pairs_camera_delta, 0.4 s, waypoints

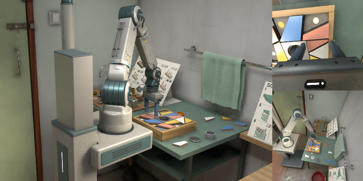R 84 118 1796, -3 95 30, -62 -25 75, 72. Base. Camera 717, 3 -96 -29

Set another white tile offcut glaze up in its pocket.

position x=+84 y=-15 z=+19 grip=-18 | base forward=+0 left=+0 turn_left=+0.0
